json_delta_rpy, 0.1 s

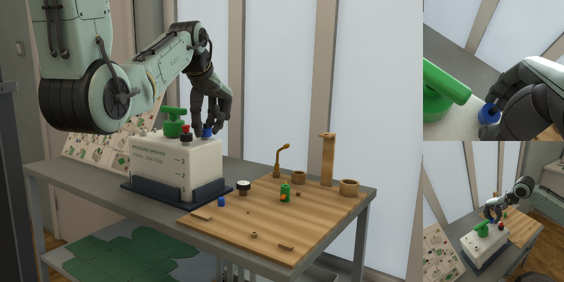R 213 484 181, -11 8 -99, 54 84 1, 35, tips 19 29 149, 31 83 150, 8 83 149, -13 49 78. Base. Camera 301 -458 385, -7 97 -24, 100 7 -1

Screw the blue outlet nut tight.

{"arm": {"position": {"x": 0.4, "y": 0.4, "z": -0.1}, "rotation": {"roll": 0.0, "pitch": 0.2, "yaw": 6.4}}}
